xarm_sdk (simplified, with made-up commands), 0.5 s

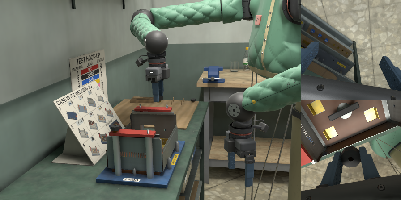R 628 102 271, -1 0 -100, -57 -82 0, 31. L 454 456 102, 0 0 -100, 0 100 0, 110. Base. Camera 871 1358 583, -16 -96 -24, -98 18 -4
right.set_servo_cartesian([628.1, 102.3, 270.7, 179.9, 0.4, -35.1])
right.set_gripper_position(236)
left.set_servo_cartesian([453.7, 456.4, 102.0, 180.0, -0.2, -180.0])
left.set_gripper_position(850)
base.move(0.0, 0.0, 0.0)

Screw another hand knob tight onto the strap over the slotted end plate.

right.set_servo_cartesian([683.5, 225.5, 288.6, 180.3, 0.2, -26.0])
right.set_gripper_position(159)
left.set_servo_cartesian([453.9, 456.5, 102.1, 179.9, -0.1, -180.0])
